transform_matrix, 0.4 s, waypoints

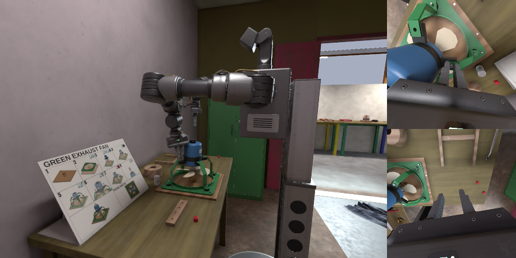R 495 -300 302, 0 0 -100, 27 -96 0, 36. L 452 62 160, -11 -11 -99, 80 59 -15, 11. Base. Camera 51 950 459, 34 -93 -14, -94 -34 0
right matrix: 0.963 0.270 0.002 0.495 0.270 -0.963 -0.001 -0.300 0.002 0.002 -1.000 0.302; gripper: 0.036
left matrix: -0.596 0.795 -0.112 0.452 0.803 0.586 -0.105 0.062 -0.018 -0.153 -0.988 0.160; gripper: 0.011
base: 0.000 0.000 0.000

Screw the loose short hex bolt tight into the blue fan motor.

right matrix: 0.963 0.270 0.001 0.496 0.270 -0.963 -0.001 -0.299 0.001 0.002 -1.000 0.301
left matrix: 0.278 0.954 -0.111 0.452 0.950 -0.290 -0.112 0.062 -0.139 -0.074 -0.988 0.160; gripper: 0.008
